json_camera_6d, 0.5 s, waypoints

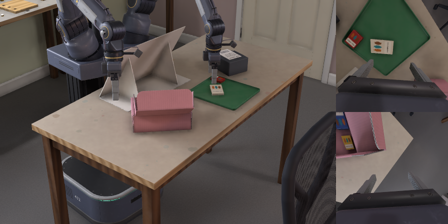R -187 -67 1836, 2 96 28, 8 28 -96, 92. L 198 -164 2284, 0 87 49, 5 49 -87, 104. Base. Camera 1897, 0 -87 -50
{"right": {"position": [-0.187, -0.067, 1.836], "rotation": [0.997, -0.042, 0.070, 0.078, 0.278, -0.957], "gripper": 0.092}, "left": {"position": [0.198, -0.164, 2.284], "rotation": [0.999, -0.023, 0.044, 0.049, 0.489, -0.871], "gripper": 0.104}, "base": [0.000, 0.000, 0.000]}

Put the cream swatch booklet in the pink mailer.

{"right": {"position": [-0.187, -0.067, 1.835], "rotation": [0.997, -0.041, 0.070, 0.078, 0.277, -0.958], "gripper": 0.092}, "left": {"position": [0.226, -0.174, 2.330], "rotation": [0.999, -0.024, 0.044, 0.050, 0.493, -0.869], "gripper": 0.104}, "base": [0.000, 0.000, 0.000]}
